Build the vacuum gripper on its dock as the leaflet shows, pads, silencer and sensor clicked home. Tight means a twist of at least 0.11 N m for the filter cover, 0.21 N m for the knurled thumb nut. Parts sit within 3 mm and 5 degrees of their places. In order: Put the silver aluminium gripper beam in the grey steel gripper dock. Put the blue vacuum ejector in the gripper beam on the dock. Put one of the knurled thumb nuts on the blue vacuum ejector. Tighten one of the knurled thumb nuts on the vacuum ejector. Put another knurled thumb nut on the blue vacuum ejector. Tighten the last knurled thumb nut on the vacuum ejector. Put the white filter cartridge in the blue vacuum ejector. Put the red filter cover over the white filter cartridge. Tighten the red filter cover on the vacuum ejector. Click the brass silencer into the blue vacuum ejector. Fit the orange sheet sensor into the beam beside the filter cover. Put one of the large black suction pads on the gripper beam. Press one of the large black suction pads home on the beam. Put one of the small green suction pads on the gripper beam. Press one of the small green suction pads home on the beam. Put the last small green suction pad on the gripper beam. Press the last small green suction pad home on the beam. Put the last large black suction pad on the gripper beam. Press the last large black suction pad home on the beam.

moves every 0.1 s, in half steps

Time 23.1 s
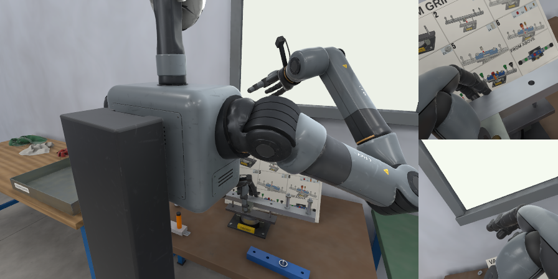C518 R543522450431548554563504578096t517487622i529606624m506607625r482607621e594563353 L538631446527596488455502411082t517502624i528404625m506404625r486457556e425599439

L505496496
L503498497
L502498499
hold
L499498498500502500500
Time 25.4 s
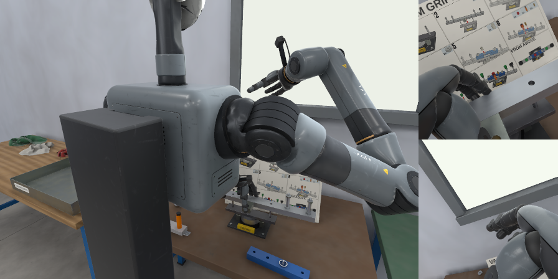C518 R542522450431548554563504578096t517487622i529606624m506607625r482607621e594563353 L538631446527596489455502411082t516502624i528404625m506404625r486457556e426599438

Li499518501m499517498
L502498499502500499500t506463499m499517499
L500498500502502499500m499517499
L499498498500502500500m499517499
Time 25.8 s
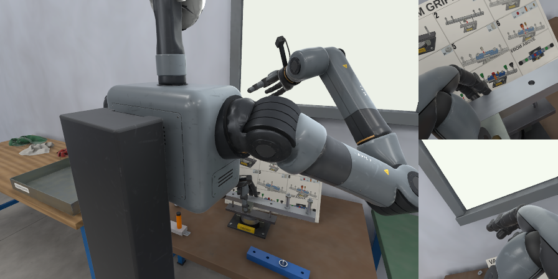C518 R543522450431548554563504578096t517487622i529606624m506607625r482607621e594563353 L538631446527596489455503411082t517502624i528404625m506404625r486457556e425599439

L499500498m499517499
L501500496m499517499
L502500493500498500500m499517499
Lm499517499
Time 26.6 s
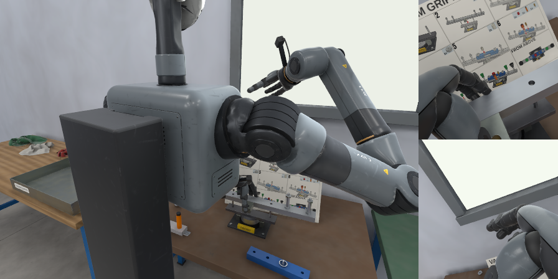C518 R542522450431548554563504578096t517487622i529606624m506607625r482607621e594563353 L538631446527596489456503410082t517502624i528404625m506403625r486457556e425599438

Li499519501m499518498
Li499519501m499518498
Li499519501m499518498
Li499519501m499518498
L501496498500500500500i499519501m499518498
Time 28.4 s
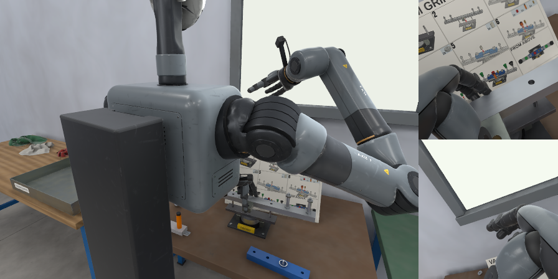C518 R543522450431548554563504578096t517487622i529606624m506607625r482607621e594563353 L538631446524596488455501411082t518502624i528404625m506404625r486457556e426599438

L501494502504500501500i499518501m499517499
Li499518501m499517498
Li499518501m499517498
Lt503463498i499518501m499517498
Li500518501m499517498
Li500518501m499517498
Li500518501m499517498
Li500518501m499517498
Li500518501m499517498
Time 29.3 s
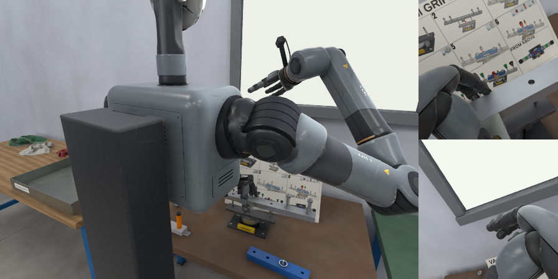C518 R543522450431548554563504578096t517487622i529606624m506607625r482607621e594563353 L538631446524597489454501411082t517502624i528404625m506404625r486457556e427599439

L499490502498500494500i500518501m499517498
L499486502498500492500i500518501m499517498
L498488501498500494500i500518501m499517498
Li500518501m499517498
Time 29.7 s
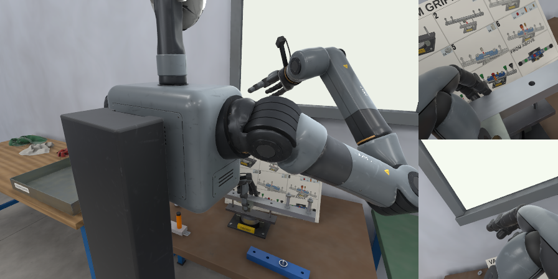C518 R543522450431548554563504578096t517487622i529606624m506607625r482607621e594563353 L538630446527595487454501411082t517502624i528404625m506404625r486457556e425599438

Li500518501m499517498
Li500518501m499517498
Li500518501m499517498
Li500518501m499517498
Li500518501m499517498
Li500518501m499517498
L498494499i500518501m499517498
Li500518501m499517498
L495496497i500518501m499517498
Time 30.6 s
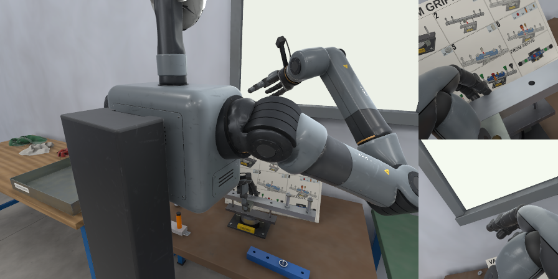C518 R543522450431548554563504578096t517487622i529606624m506607625r482607621e594563353 L538630446527595487454501411082t517502624i528404625m506404625r486457556e425599438

Li500518501m499517498
Lt503463499i500518501m499517498
Li500518501m499517498
Li500518501m499517498
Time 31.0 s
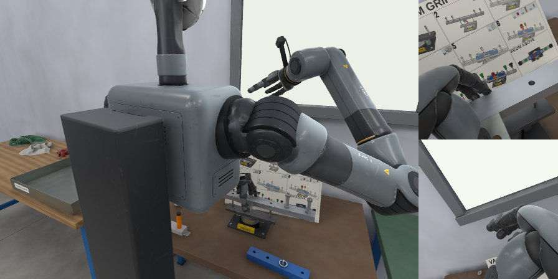C518 R543522450431548554563504578096t517487622i529606624m506607625r482607621e594563353 L538631446527595487454501411082t517502624i528404625m506404625r486457556e424599438

Li500518501m499517498
Li500518501m499517498
Li500518501m499517498
L498498501i500518501m499517498
L498504501i500518501m499517498
L498506499i500518501m499517498
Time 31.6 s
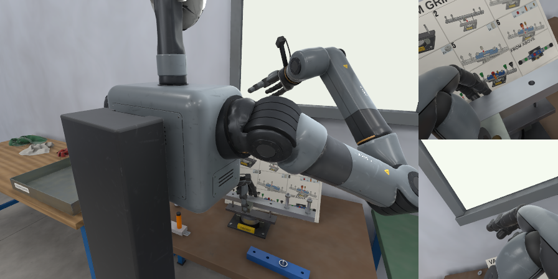C518 R543522450431548554563504578096t517487622i529606624m506607625r482607621e594563353 L538632446527595487454501411082t517502624i528404625m506404625r486457556e424599438

L499504498i500518501m499517498
L498506499i500518501m499517498
L498506499i500518501m499517498
L498504499i500518501m499517498
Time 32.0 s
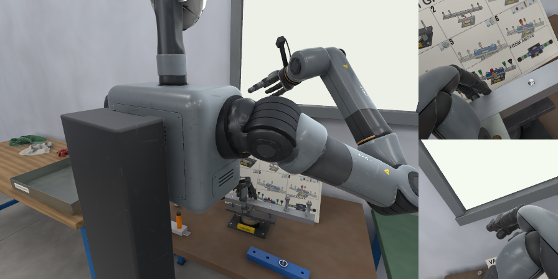C518 R543522450431548554563504578096t517487622i529606624m506607625r482607621e594563353 L538634446527595487454501411082t517502624i528404625m506404625r486457556e424599438

L500504500i500518501m499517498
L500506500i500518501m499517498
L498506499i500518501m499517498
L498504499i500518501m499517498
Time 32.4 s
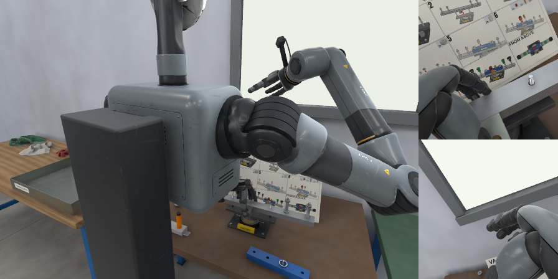C518 R543522450431548554563504578096t517487622i529606624m506607625r482607621e594563353 L538637446527595487454501411082t517502624i528404625m506404625r486457556e424599437

L498504499i500518501m499517498
L498504501i500518501m499517498
L498504501i500518501m498517498
L498504501i500518501m498517498
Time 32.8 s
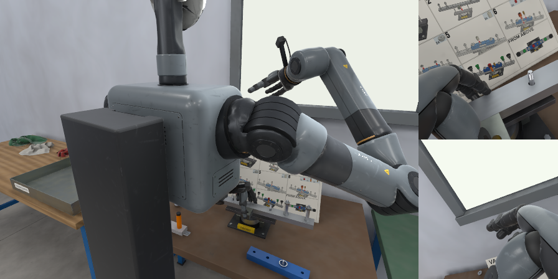C518 R543522450431548554563504578096t517487622i529606624m506607625r482607621e594563353 L538639446527595487454501411082t517502624i528404625m506404625r486457556e423599437

L498506499i500518501m498517498e499498504
L498506499i500518501m498517498e499498504
L498504501i500518501m498517498e501500502
L498504499i500518501m498517498
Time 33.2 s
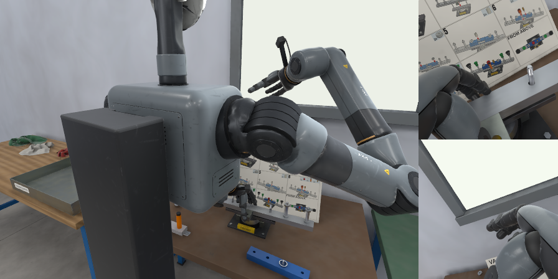C518 R543522450431548554563504578096t517487622i529606624m506607625r482607621e594563353 L538642446527595487455501411082t517502624i528404625m506404625r486457556e423599437

L498504499i500518501m498517498
Li500518501m498517498
L498498499502500499500i500518501m498517498
Li500518501m498517498
Li500518501m498517498
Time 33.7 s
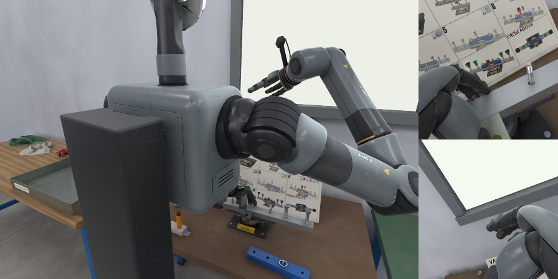C518 R543522450431548554563504578096t517487622i529606624m506607625r482607621e594563353 L538642446527595488454502411082t517502624i528404625m506404624r486457556e423599437

Li500518501m498517498
Rr500497501 Li500518501m498517498
Rr502477499 Li500518501m498517498
Rr505443481 Li500519501m498518498
Rr505439456 Li500519501m498518499
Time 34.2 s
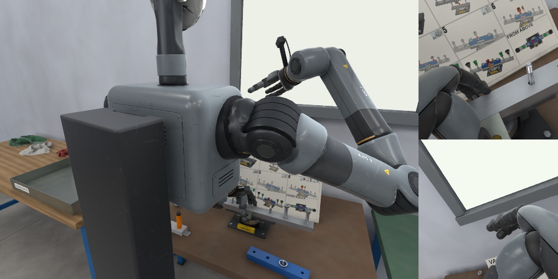C518 R543522450431548554563504578096t517487622i529606624m506607625r486565614e594563353 L538642446527595488454501411082t517502624i528403625m506403624r486457556e423599437

Rr503460450 Li500519501m498518499
Li500518502m498517499
Rr500498488 Li500518501m498518498
Rr500500494 Li500519501m498518498
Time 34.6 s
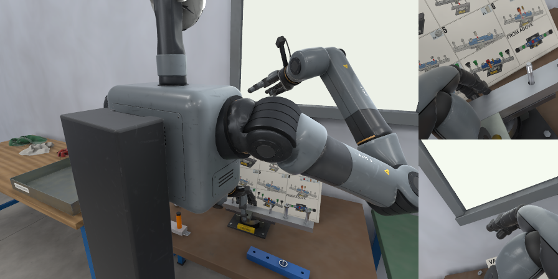C518 R543522450431548554563504578096t517487622i529606624m506607625r487540571e594563353 L538642446527595488454502411082t517501624i528403625m506403624r486457556e423599437

L498494501t502463498i500519501m498518498
Li500519501m498518498
Li500519501m498518498
Li500519502m498518499
Li500519502m498518499
Li500519501m498518498
Li500519501m498518499
Li500519501m498518499
Rt500502501i500499501m500498500 L498500499500500500500t502469500i500516501m499515499
Rt500507502i499493501m500493500 Lt501487501i500507501m499506500
